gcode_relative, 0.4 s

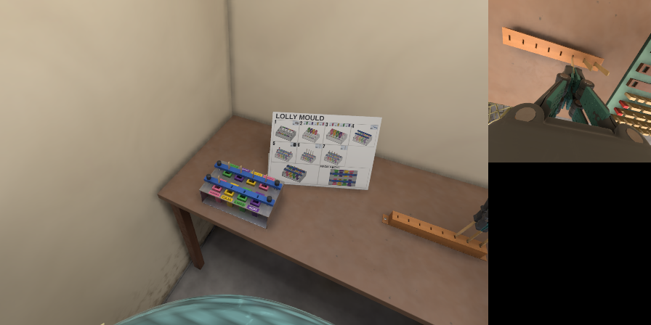R 724 -490 170, 1 1 -100, -10 -99 -1, 1. Base. Camera 126 29 780, 66 26 -71, 37 -93 0

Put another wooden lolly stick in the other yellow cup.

G91 G1 X-8.6 Y54.9 Z37.3 A0.0 B0.0 C0.0 S0.0
